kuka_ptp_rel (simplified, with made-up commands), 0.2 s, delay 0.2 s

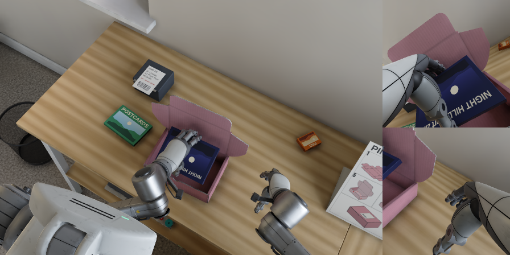R joints 24 65 -51 131 30 -57 73, 525 -223 120, -7 27 -96, 99 11 -4, 100, tips 9 -7 134, 25 109 136, 6 110 136, -12 110 132. L joints 8 12 -50 120 -35 -73 55, 530 36 133, 45 -8 -89, -89 0 -45, 104, tips 8 21 128, 26 -118 132, 7 -119 134, -10 -118 129. Torso joints 755. Base. Camera 1 -203 1323, 46 20 -87, 45 -89 3

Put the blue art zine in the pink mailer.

R: PTP_REL {A1 0.03, A2 0.02, A3 0.01, A4 -0.04, A5 0.08, A6 0.04, A7 -0.03}
R: GRIP(100.4)
L: PTP_REL {A1 0.06, A2 0.07, A3 -0.01, A4 -0.21, A5 0.03, A6 0.14, A7 0.17}
L: SET_thumb({thumb_x 0.4, thumb_y 1.4, thumb_z 0.0})
L: SET_index({index_x 0.2, index_y -1.2, index_z 0.0})
L: SET_middle({middle_x -0.2, middle_y -1.0, middle_z -0.1})
